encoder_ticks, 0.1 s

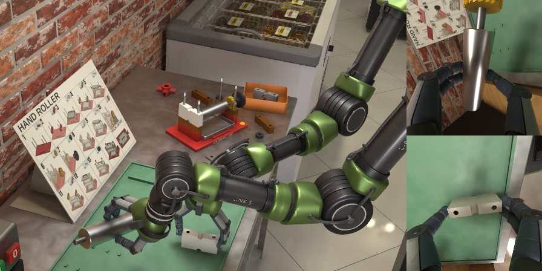R joints -44 20 69 -34 -66 -119, 513 119 891, 0 0 -100, -99 16 0, 89, tips 0 -53 145, 12 53 146, -12 53 146. L joints 13 18 90 2 -92 -51, 684 279 1031, 69 -39 -62, -41 50 -77, 37, tips 0 28 145, 12 -26 146, -12 -26 146. Torso joints 762. Base. Camera 454 1170 1859, 6 -84 -54, -99 -12 7
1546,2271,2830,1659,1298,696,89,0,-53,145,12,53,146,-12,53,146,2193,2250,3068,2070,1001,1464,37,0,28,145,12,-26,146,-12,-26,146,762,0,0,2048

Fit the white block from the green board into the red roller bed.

1546,2271,2831,1659,1297,697,73,0,-48,146,12,49,147,-12,49,147,2193,2249,3073,2070,998,1464,22,0,-7,130,12,3,135,-12,3,134,762,0,0,2048
